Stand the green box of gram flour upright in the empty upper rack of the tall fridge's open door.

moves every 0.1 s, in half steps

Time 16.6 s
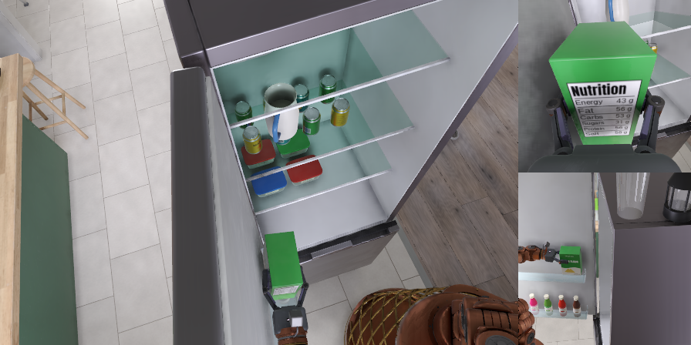C562 R493717294488508599599511511068e557701220

R498528501
R498530501
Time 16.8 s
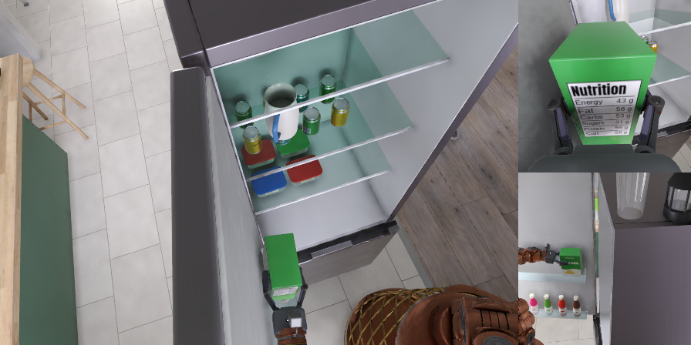C562 R492720295488508599599511511068e556702219

R500530500
R499528498
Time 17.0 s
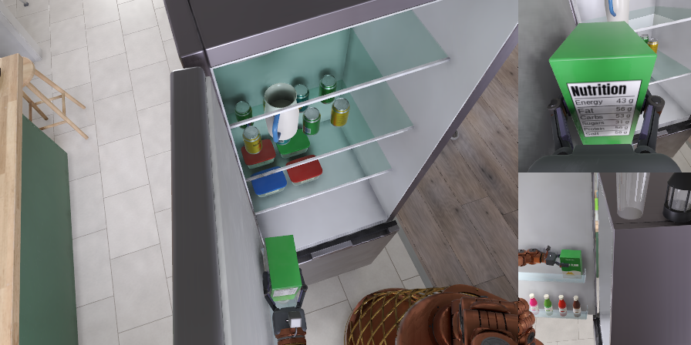C562 R492724295488508599599511511068e556704219

R499524498
R499520498
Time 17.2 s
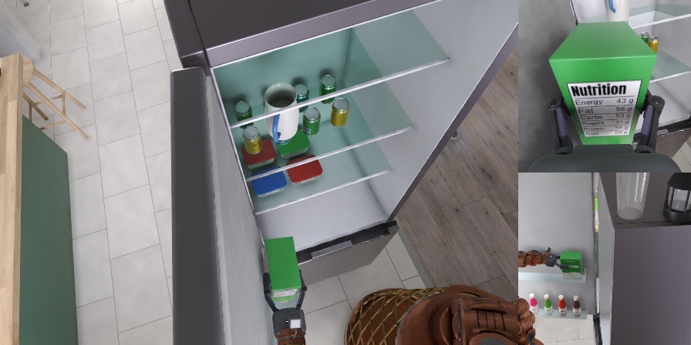C562 R492727294488508599599511511068e555706219

R500518500
R500516500
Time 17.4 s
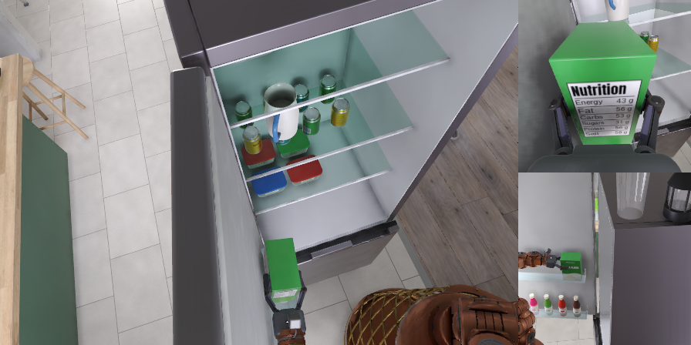C562 R492729294488508599599511511068e555708218

R500508500e495492503
R502500499e495488504
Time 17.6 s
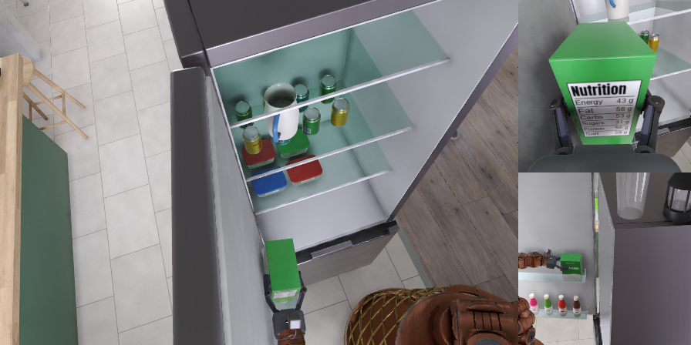C562 R492730294488508599599511511068e554707218

hold
hold
hold
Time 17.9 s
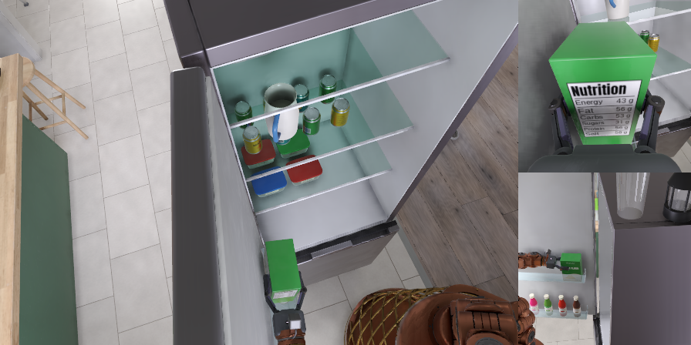C562 R492730294488508599599511511068e554707218

R501498502
R501500502
hold
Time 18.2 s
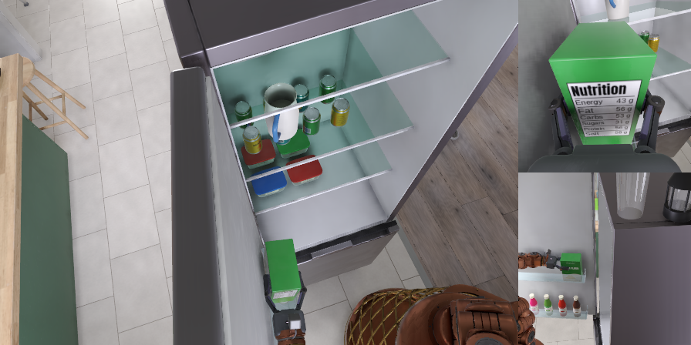C562 R492730294488508599599511511068e554707218

hold
R501502502498500501510
